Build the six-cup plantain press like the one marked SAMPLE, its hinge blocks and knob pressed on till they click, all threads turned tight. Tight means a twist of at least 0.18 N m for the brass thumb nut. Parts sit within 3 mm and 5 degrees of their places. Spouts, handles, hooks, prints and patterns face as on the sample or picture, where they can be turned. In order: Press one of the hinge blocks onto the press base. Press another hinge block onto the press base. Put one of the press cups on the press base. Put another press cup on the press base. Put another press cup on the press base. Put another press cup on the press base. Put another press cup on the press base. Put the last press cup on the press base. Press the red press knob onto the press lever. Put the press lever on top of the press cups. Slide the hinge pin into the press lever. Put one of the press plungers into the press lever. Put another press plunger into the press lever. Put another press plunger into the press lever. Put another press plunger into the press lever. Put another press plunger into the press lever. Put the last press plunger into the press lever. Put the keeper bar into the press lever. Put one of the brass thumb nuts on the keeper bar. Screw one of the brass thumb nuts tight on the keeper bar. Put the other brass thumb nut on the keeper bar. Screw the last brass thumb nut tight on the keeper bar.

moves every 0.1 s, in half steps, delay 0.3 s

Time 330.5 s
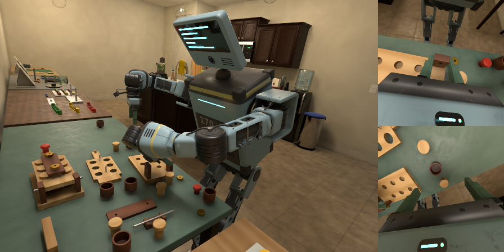C518 R432588519500600500458500591110e443541595 L491611454561566544558501419035e526562399

hold
hold
L500498500498500500513
hold
L498500500500500502500
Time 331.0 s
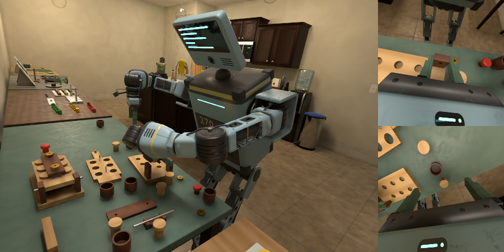C518 R432588518500600500458500591110e443541595 L491610454561566544558501419035e526561398

hold
hold
hold
R498518496500502500460 L502478500
R497538492500502500460 L500456500e499472494
R497556486500502500462 L494444495498500502500e499462494
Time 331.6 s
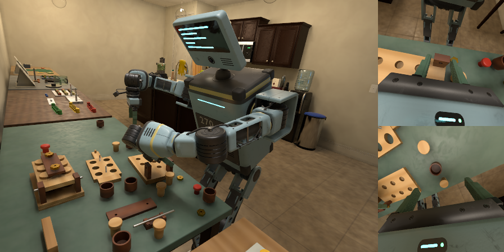C518 R432588518500600500458500591110e443541595 L490610454560567544558501419048e526561398

R496570482 L485446487495500506516e496462496
R494574481500502502500 L463466469491500513500e494464501
R495568484498504502500 L442492451486500521500e489468509
R497552488 L431510442484502527500
R499536494 L427520437481502528500
